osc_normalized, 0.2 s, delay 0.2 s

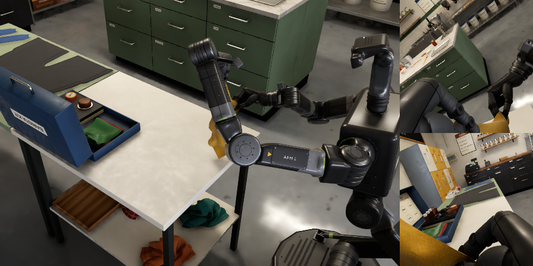R 544 33 170, 45 78 -44, 89 -37 27, 0, tips 15 40 125, 23 49 125, 7 49 126, -10 43 56, -22 42 51. L 533 162 357, 3 -24 -97, -11 96 -25, 0, tips 11 -55 119, 22 -43 123, 3 -67 126, -10 -43 56, -22 -42 51. Base. Camera 2 1226 1044, 40 -68 -61, -85 -52 3

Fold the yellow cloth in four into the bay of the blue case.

[-0.071, -0.080, 0.058, -0.128, 0.015, 0.021, 0.99, 0.000, 0.000, 0.000, 0.000, 0.000, 0.000, 0.000, 0.000, 0.000, 0.000, 0.000, 0.000, 0.000, 0.000, 0.000, -0.055, -0.006, -0.021, -0.014, -0.004, -0.014, 1.00, 0.000, 0.000, 0.000, 0.000, 0.000, 0.000, 0.000, 0.000, 0.000, 0.000, 0.000, 0.000, 0.000, 0.000, 0.000, 0.000, 0.000, 0.000]
